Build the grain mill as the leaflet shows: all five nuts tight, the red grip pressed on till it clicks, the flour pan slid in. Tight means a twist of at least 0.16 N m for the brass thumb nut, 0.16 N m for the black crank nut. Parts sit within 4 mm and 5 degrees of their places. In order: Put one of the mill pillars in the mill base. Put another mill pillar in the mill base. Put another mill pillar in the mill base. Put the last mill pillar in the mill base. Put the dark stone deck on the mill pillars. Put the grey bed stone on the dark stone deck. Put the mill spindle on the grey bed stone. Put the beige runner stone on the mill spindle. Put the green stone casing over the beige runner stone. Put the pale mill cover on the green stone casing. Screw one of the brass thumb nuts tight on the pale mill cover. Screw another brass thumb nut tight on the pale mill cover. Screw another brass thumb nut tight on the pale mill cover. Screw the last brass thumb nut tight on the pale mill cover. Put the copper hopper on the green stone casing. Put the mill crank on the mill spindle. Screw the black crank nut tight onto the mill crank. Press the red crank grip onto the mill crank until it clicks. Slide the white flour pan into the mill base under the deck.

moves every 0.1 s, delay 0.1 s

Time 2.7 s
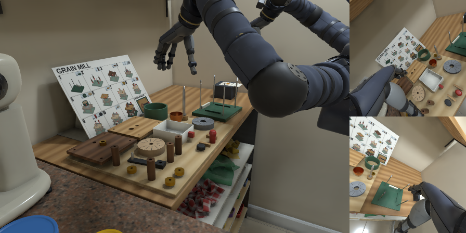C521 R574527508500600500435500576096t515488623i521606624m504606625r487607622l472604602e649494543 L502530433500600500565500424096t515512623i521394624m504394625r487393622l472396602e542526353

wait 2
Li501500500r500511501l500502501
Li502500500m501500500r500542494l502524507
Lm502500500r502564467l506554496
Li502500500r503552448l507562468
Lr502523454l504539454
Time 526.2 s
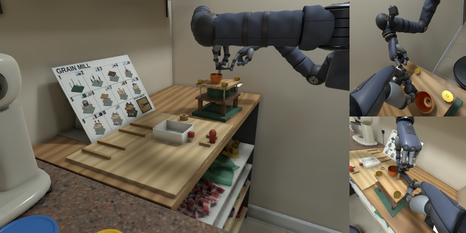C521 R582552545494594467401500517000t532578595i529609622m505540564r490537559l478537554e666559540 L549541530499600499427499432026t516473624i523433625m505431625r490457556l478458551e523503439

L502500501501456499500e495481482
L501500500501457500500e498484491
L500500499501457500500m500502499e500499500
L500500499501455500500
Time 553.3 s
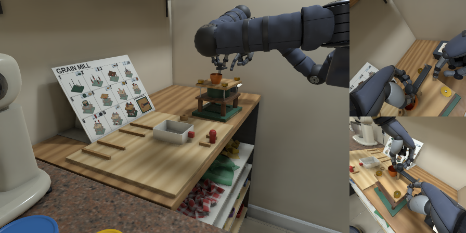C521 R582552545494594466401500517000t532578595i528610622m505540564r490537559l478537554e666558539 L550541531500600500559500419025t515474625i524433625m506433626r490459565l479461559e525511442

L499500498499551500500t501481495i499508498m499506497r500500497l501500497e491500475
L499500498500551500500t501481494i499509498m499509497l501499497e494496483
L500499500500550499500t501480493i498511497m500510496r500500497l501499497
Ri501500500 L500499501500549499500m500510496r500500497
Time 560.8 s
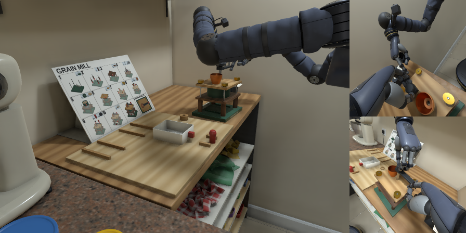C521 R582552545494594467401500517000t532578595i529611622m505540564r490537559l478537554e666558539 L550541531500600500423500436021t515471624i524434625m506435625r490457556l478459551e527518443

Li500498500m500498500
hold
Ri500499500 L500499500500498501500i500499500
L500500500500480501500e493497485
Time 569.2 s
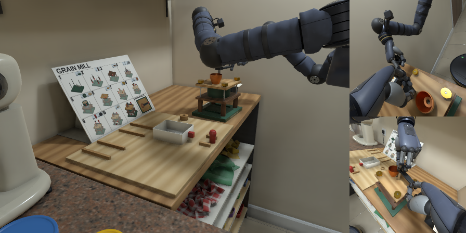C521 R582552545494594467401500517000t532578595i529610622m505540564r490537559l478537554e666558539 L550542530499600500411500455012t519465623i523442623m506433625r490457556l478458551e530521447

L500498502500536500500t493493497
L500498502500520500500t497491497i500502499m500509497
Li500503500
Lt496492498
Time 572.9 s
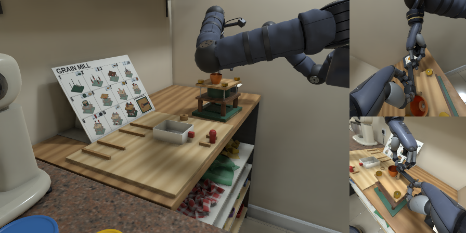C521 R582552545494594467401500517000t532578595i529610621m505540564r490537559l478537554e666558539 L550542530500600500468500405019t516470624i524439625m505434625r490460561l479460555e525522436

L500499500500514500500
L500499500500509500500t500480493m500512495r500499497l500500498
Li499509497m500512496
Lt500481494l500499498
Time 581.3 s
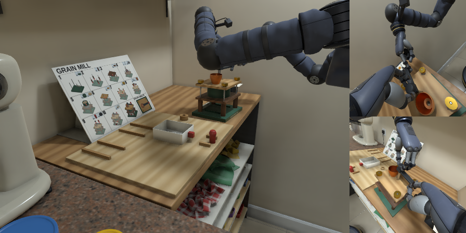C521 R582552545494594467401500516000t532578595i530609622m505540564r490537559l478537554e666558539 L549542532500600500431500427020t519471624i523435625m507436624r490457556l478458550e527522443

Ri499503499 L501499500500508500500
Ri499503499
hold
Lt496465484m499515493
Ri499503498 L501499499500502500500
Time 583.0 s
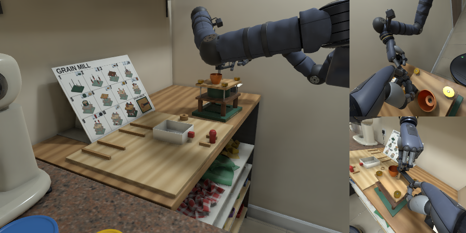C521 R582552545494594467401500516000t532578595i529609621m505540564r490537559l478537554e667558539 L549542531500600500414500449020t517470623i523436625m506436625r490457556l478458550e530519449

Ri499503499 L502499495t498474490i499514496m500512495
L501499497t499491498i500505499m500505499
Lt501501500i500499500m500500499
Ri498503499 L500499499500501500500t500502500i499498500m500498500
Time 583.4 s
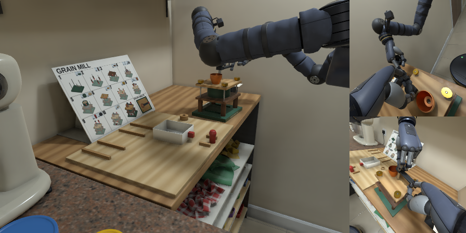C521 R582552545494594467401500516000t532578595i529610621m505540564r490537559l478537554e667558539 L550542530500600500414500449020t517471624i524435625m506435625r490457556l478458550e529520447

Lt500503500i499496500m500497500
Ri500501500 Lt499503500i500496500m500497500
Ri501498501 Lt498507500i500493500m500494500r500502504l500502504
Lt498506500i501496500l500501503
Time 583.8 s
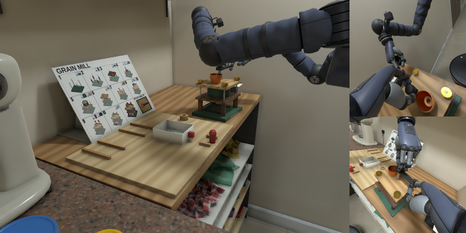C521 R582552545494594467401500517000t532578595i528613620m505540564r490537559l478537554e666558539 L550541530500600500414500450029t517475624i523431625m506431625r490457556l478458550e529519447

Lt498504500i501497500r500502507l501502506
Ll501501502
Lr500500504l501502503
Lr500500502l501501503
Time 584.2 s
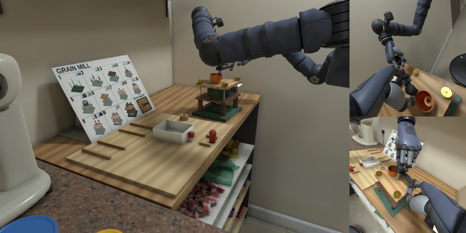C521 R582552545494594467401500517000t532578595i529610621m505540564r490537559l478537554e666558539 L549541530500600500414500450038t515480624i524427625m506426625r490459563l479460556e529519447

Lr500500502
Lr500500502
Ll500500501
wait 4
L500501500
hold
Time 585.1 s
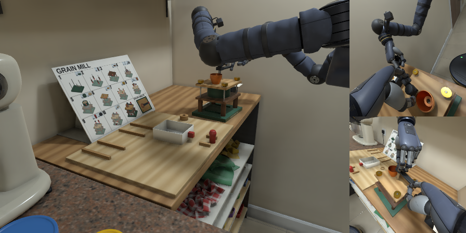C521 R582552545494594467401500517000t532578595i529610621m505540564r490537559l478537554e666558539 L550541530500600500414500450038t515480624i524427625m506426625r490459566l479461559e529519447

hold
hold
R504494501 L501490500
R509491503501501499500 L501480500500498500500
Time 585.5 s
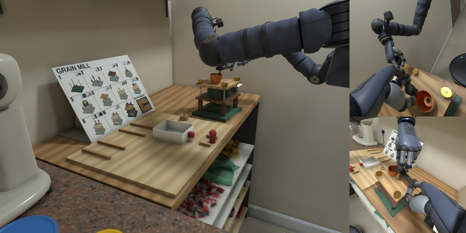C521 R582552545494594466401500517000t532578595i529610621m505540564r490537559l478537554e666558539 L549541530500600500414500450038t515480624i524427625m506426625r490459566l479461559e529520447

R516496505501503498500 L500471500500492500500
R523506506502504498500 L499467499500486500500
R530516508503504497500 L498468498500483500500m500501500
R536524509503505496500 L497473496500482500500m501500500
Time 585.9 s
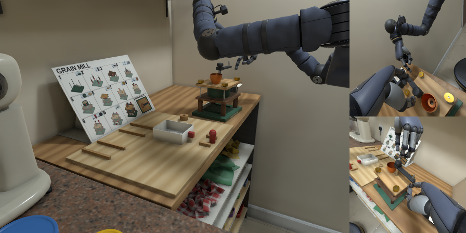C521 R588551547495595469402502520000t532578595i529610621m505540564r490537559l478537554e671558540 L549531530500600500420500440038t515480624i524427625m506426625r490459566l479461559e528515447

R540530507504507498500 L496481495500481500500t500496500i500502500m500502500l500499500e492491486
R542532504505509500500 L493489494500481500500t500498500m500502500e491493482
R543532499505511501500 L490500492500481500500t500494499i500503499m500503499e492500481
R543532495506512503500 L487509491500481500500t500500501i500501500m500501500
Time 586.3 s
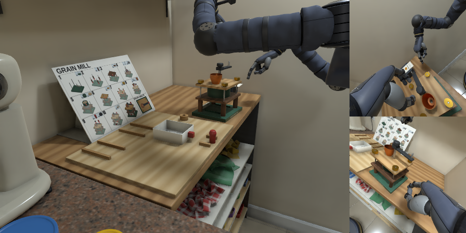C521 R607565551494597476406502533000t532578595i529610621m505540564r490537559l478537554e690565535 L547522528500600500443500418034t515478624i524429625m506428625r490459566l479461559e525511442

R542533491507513505500 L484514491500482500500t500497500i500502500m500502500
R542532489507513506500 L482516492500482500500t500503501i500498501m500499501
R542532486508513507500 L480516494500481500500t500501500i500499500m500500501
R541533484509514507500e548500420 L479516496500481500500i500499500m500499500
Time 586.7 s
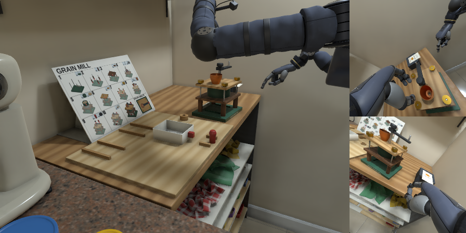C521 R625579548482598488414490550000t532578595i529610621m505540564r490537559l478537554e717570515 L539528524500600499468499405032t515476624i524429625m506429625r490459566l479461559e522514433

R539535483508513506500e538494415 L480514498501482500500
R538536482508512504500 L481514500501482500500
R536538481507511502500 L484520502500481500500
R533540481506511501500 L488528502500481500500
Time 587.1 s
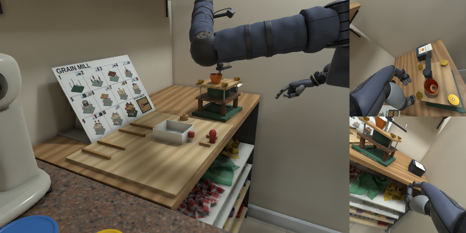C521 R642594541473596505427476563000t532578595i529610621m505540564r490537559l478537554e735567480 L531534524500600500496500400033t515477624i524429625m506429625r490459566l479461559e521516427

R530542481504510500500 L493535502500482501500
R527542480503508499500 L496538501500484501500
R524543480502507498500 L498532500500488500500
R522544480501507497500 L499523500500492500500
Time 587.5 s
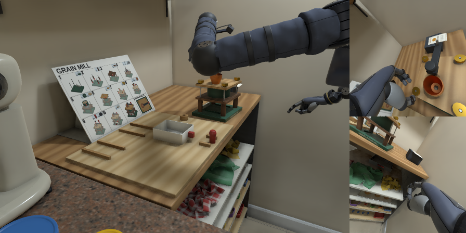C521 R655612533474596514436472571000t532578595i529610621m505540564r490537559l478537554e738558456 L528550524500600500521500402034t515477624i524429625m506429625r490459566l479461559e522522424

R520544479500506496500 L500516500500496500500
R519545479499505495500 L500513500
R518545480497505495500 L500511500
R517545481496504494500 L500511500t500496500i500504500m500504500
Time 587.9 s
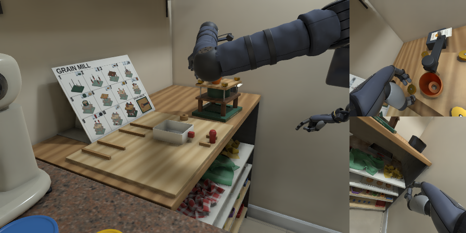C521 R663629525481597516440476576000t532578595i529610621m505540564r490537559l478537554e734556444 L528556524500600500526500404034t515477624i524429625m506429625r490459566l479461559e523526423

R517545482495503494500 Lt500488500i500512500m500512500
R517546483494502494500 Lt500494500i500507500m500506500
R518546483493501493500 Lt501492498i499503499m500502499r500500499
R518546483492500493500 Lt502481492i498508496m500507495r500500497l500500498
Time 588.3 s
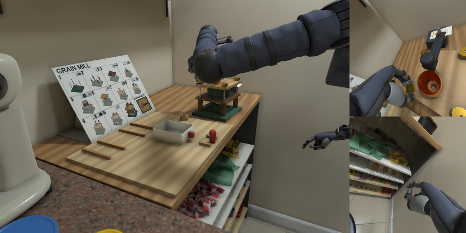C521 R671649517490599509442486581000t532578595i529610621m505540564r490537559l478537554e730558442 L528559525500600500526500404021t515471625i525434626m506435626r490459566l479461559e523527423

R518545484492500493500 L501500499t504468485i497515494m499514492
R519545485492499492500 Lt504468485i498517494m499515493r500500497l501500497
R519546485491498492500 Lt504468486i497520494m499517493r500500497
R519546486490498492500 Li497520493l501499498
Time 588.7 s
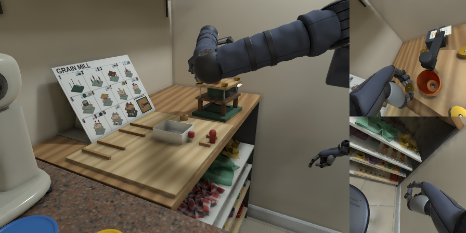C521 R680672508502600496441505581000t532578595i529610621m505540564r490537559l478537554e727563448 L528559524500600500526500403018t515467623i524434625m505435624r490459562l479461557e523527423

R519546487489498491500 Lr500500497l500499498
R518546487489497491500 Lt505468485l500500498
R517544488489497491500 Lr500500497l500500498
R516540489490497492500
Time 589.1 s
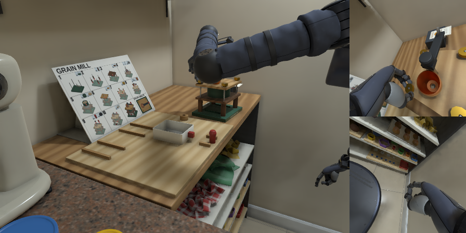C521 R689692502515597480440525576000t532578595i529610621m505540564r490537559l478537554e724571460 L528559524500600500526500403017t515468623i524435625m505436624r490459559l479460554e523527423

R513530492493497494500 Lr500499498l500499498
R509520495495498495500
R504510497
Lr499499499l500499499
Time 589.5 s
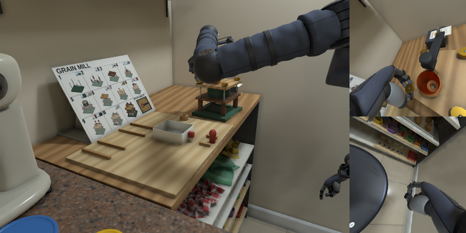C521 R694703499524593472440537571000t532578595i529610621m505540564r490537559l478537554e718576472 L528559524500600500526500403017t515468623i524435625m505436624r491459557l479459552e523527423

hold
hold
L499499500500510500500
L499499500500521500500e497493496
L500499500500525500500
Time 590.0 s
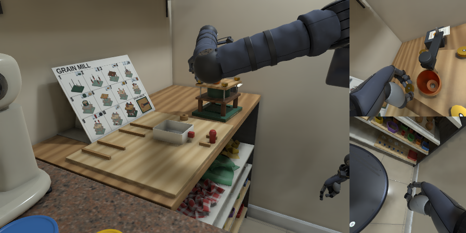C521 R694704498524593472440537571000t532578595i529610621m505540564r490537559l478537554e717577473 L528559524500600500520500402017t515468623i524435625m505436624r490458556l478458551e523527423

L501499500500525500500t501467484r500499499
L502499500500526500500m501513494
L502499500500524500500t496468484
L503499500501516500500
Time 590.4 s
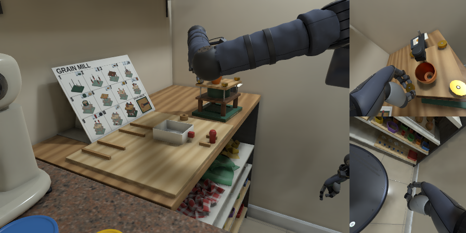C521 R694704498524593471440538571000t532578595i529610621m505540564r490537559l478537554e717577473 L527559524500600500483500401016t522467623i523434625m504439624r490457556l478458551e523525423

Lt492469486i498521493
Lt490469485
L503499500
L502499500499502500500t490469485i498518493
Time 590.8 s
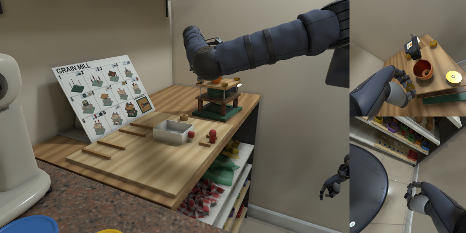C521 R694704498524593471440538571000t532578595i529610621m505540564r490537559l478537554e717577473 L527559525500600501470501405016t523467623i523435625m505437624r490457556l478458551e523525425

L501499500499511500500
L501499500500519500500
L500499500500515500500t490469485i497517494m501514494
Li497513496m501516493
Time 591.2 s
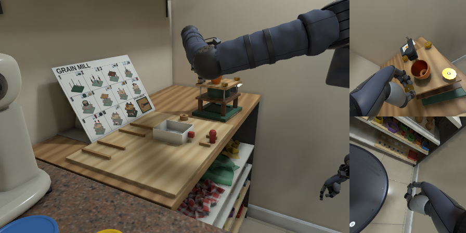C521 R694704498524593472440537571000t532578595i529610621m505540564r490537559l478537554e717577473 L528559524500600500457500410014t521467623i524438624m505436624r490457556l478458551e523525427

hold
L498499501t489469484
Lt495476490i499509497m501513495
Lt496492498i499503499m501505499
Lt500501500i500499500m500499500
Lt499502500i499498500m500498500
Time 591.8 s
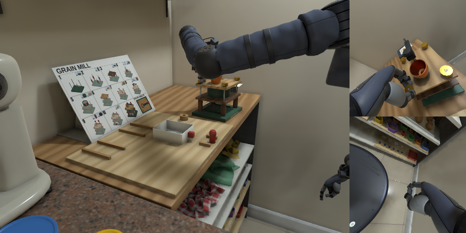C521 R694704498524593472440537571000t532578595i529610621m505540564r490537559l478537554e717577473 L528559524501600500452500412015t521467623i524438624m505436625r490457556l478458551e524525428

Lt499502500i500497500m500496500
Lt498503500i500496500m500496500
hold
Lt498502500i500498500m499500500
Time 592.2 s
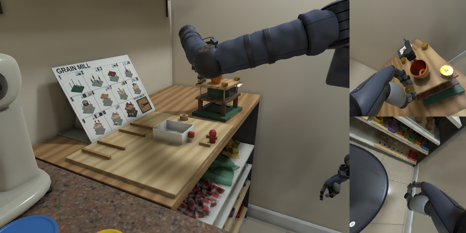C521 R694704498524593472440537571000t532578595i529610621m505540564r490537559l478537554e717577473 L528558525500600500452500412022t522470624i524435625m505432625r490457556l478458551e524525428

Lt499502499m500501500
L500501500500497500500t500501500i500501500
L500500500500493500500t499502500i500501500r500501501l500501501
L500500499500488500500t497502501i500499500m501499500r500501502l500500503
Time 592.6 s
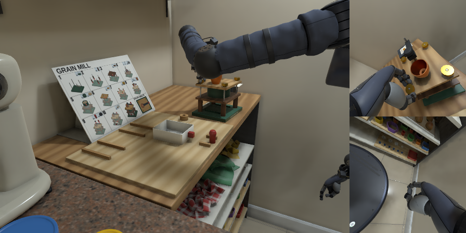C521 R694704498524593471440537571000t532578595i529610621m505540564r490537559l478537554e717577473 L528558525500600500452500412026t520473623i524433625m504431625r490457556l478458551e524525428

L500500499500484500500r500502506l501502505
L500500500500482500500
L499500500500482500500t498501500i500499500l500500503
L500500500500482500500t498501500i500499501r500500502l500500502
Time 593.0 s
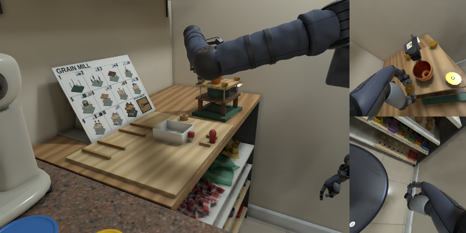C521 R694704498524593472440537571000t532578595i529610621m505540564r490537559l478537554e717577473 L528559525500600500474500403029t518475624i524432625m506431625r490459561l479460555e523526425

L500500500500482501500m501500500r500500502
L500500500500482500500r500500502l500500502
L500500500500484500500r500500502l500500501
L500500500500488500500t499500500r500500502l500500501e499497499
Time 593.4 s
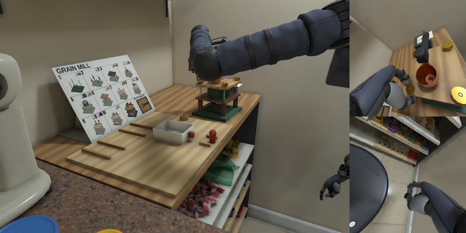C521 R694704498524593472440537571000t532578595i529610621m505540564r490537559l478537554e717577473 L527559525500600500501500400030t516476624i524431626m506431625r490459563l478460558e523526422

L500500500500492500500r500500502
L499500500500496500500
Ll501501501
Li500499500
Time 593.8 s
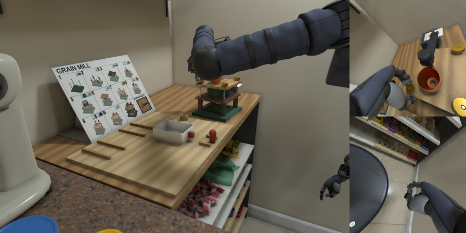C521 R694704498524593471440537571000t532578595i529610621m505540564r490537559l478537554e717577473 L527559525500600500514500401030t515476624i524431626m507431625r490460566l478460559e522525422

Lt500497500i500505500m500504500
Lt500490500i500506500m500510500
Lm500505500
Lt500497500i499501499m500505500
Lt501494498i499507498m500503498
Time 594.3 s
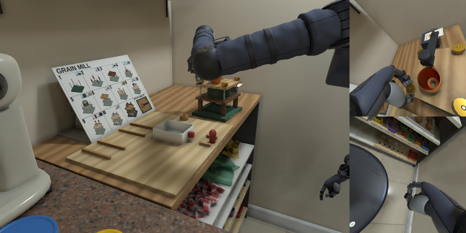C521 R694704498524593471440537571000t532578595i529610621m505540564r490537559l478537554e717577473 L527559525500600500514500401021t515471625i524434626m507436626r490460566l479461559e522525422

L501500500t502479492i498514496m499511495r500500498l500500498
Lt504466485i497521493m499517492r500500497
Lt504463482i497522492m499518491l501500497
Lt505463482r500500497
Li496522492r500500497l501499498
Lm499518492l500500498
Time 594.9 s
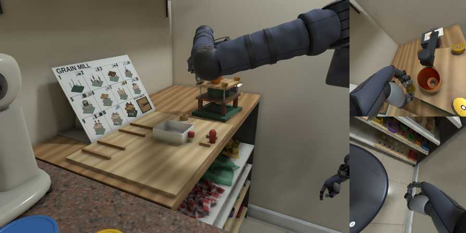C521 R694704498524593472440537571000t532578595i529610621m505540564r490537559l478537554e717577473 L527559525500600500514500401017t515469624i525436625m506438625r490460563l479461557e522525422

Lt504465484i495520492m499517492r500500497l500500498
Lt504467485i495520493m499516493l500500498
Lt503469486i495518493m498515493r500499497l500499498
Lt503471488i495517494m498514494l500499498
Lt503472489m499513494r500499498l500499498
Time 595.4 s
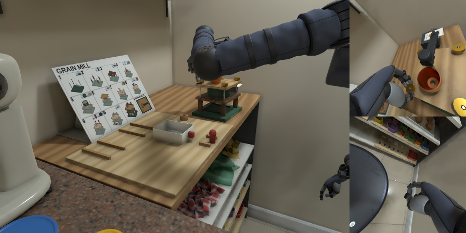C521 R694704498524593472440537571000t532578595i529610621m505540564r490537559l478537554e717577473 L527559525500600500514500401017t516469624i526436626m507438625r490460559l479460554e522525422

Lt504473489i497517494r500499498
L499499500500504500500t503481493i498513496m501509496l500499499
L499499500500511500500t503482494m501508497r499499499l500499499
L499499501500516500500t502481493r499499499
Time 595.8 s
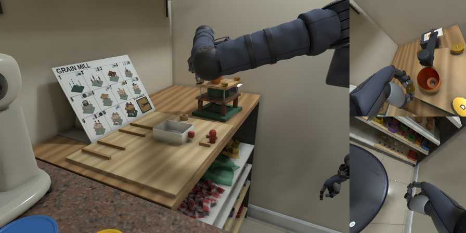C521 R694704498524593471440537571000t532578595i529610621m505540564r490537559l478537554e717577473 L527559525500600500512500401018t515470624i524436626m505438625r490458556l478459551e522525422

L499499501500518500500t501479493m500509496
L500499501500519500500t499475491i497515495m500510496
L500499501500519500500t498470488i497518494m500511495r500499500
L501499500500515500500t497466485i497520493m500512494
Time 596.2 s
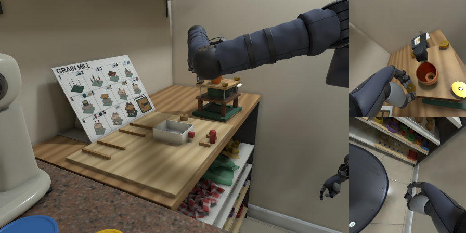C521 R694704498524593472440537571000t532578595i529610621m505540564r490537559l478537554e717577473 L527559525500600500486500401018t520470624i524435626m506440624r490458556l478458551e523525424

L501499500t495465484i497521492m500512494
Lt493466484
Lt492467485
Lt491468486i496520493m500511495
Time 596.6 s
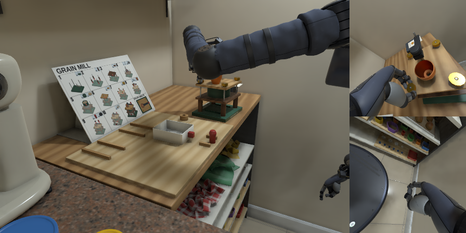C521 R694704498524593472440537571000t532578595i529610621m505540564r490537559l478537554e717577473 L526559525500600500474500403017t523469624i525435626m506441624r490457556l478458551e523525425

L502499500500505500500t490470487i497519493m500510495
L501499501500513500500t489471488m500509496
L501499501500514500500t489472489i498518494m500508496
R501500500 L503499500500508500500t499476491m500506497
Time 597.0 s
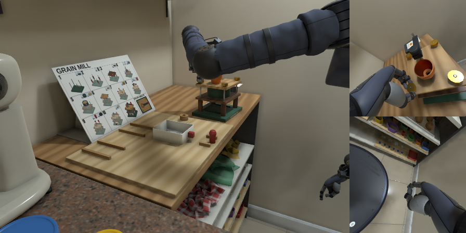C521 R694704498524593472440538571000t532578595i529610621m505540564r490537559l478537554e717577473 L526559525500600500466500406014t513468623i525435626m506442624r490457556l478458551e523525426

Lt508487496i496521493m500505499
Lt511492498i497514496m499507498
Lt510499501i498511497m499505498
Lt509502502i498508497m499503498l500500501
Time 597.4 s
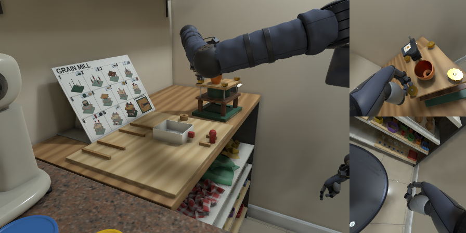C521 R694704499524593471440538571000t532578595i529610621m505540564r490537559l478537554e717577473 L527558527500600501460501408000t507450617i524441625m507445623r490457556l478458551e523525428

L499502494t507512505i499500499m500496500r500502503
Lt504523507i500491500m500487502r500503506l501502505
Lt504527507i501488500m500485501r500502509l501503507
L500503494t505531507i500488500m500489501r500501507l501502506
